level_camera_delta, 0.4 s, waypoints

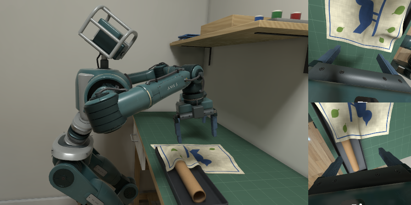R 153 245 703, 18 98 6, 97 -18 14, 110. L 182 267 982, 1 100 -1, -100 1 -10, 110. Base. Camera 396, 1 19 98, 100 -4 0

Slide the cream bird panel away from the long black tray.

R467509485494499519500 L500500500 B500500500
